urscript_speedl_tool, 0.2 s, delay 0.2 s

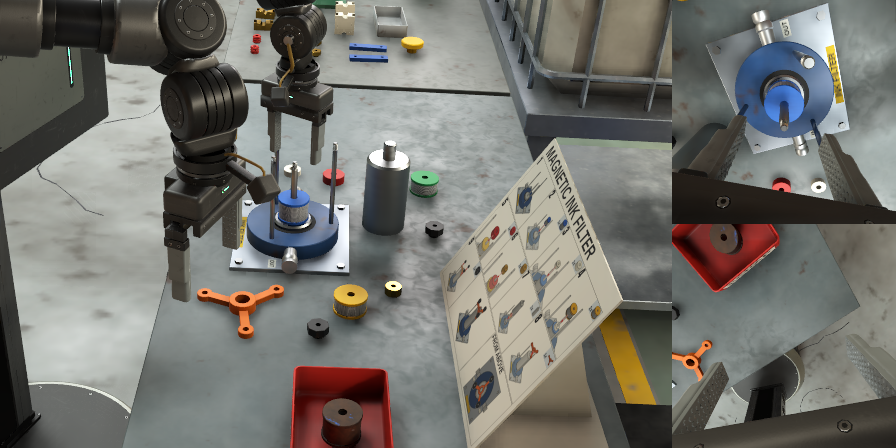R -117 664 966, 0 100 0, -38 0 -92, 110. L -27 773 1468, 1 100 0, -86 0 50, 68. Base. Camera 947, 3 53 85, 100 -5 0

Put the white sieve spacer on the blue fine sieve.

speedl(in_tool([0.000, 0.000, 0.000, 0.00, 0.00, 0.00]), a=5) # right
rq_move(0) # right
speedl(in_tool([-0.173, 0.107, -0.037, 0.00, 0.00, 0.00]), a=5) # left
rq_move(147) # left
set_base([0.000, 0.000, 0.00])
